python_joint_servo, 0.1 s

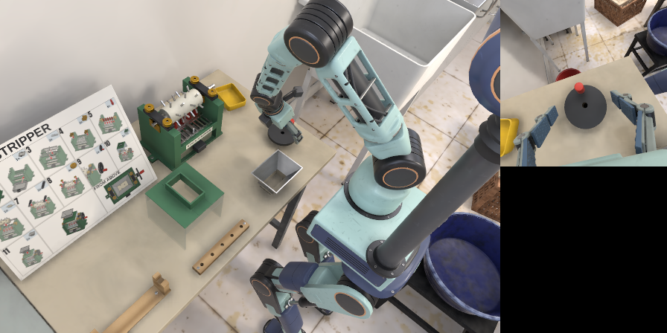R joints -34 40 -36 129 -19 23 116, 379 -126 810, -5 -49 -87, -100 9 1, 116. Torso joints 319. Base. Camera -7 683 1749, 31 -52 -80, -75 -64 13
arm.servo_j([-0.593, 0.691, -0.631, 2.257, -0.327, 0.405, 2.027])
arm.gripper.move(0.116)
torso.move(0.319)
base.move(0.000, 0.000, 0.000)

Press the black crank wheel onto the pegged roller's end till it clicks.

arm.servo_j([-0.582, 0.737, -0.616, 2.254, -0.315, 0.361, 2.035])
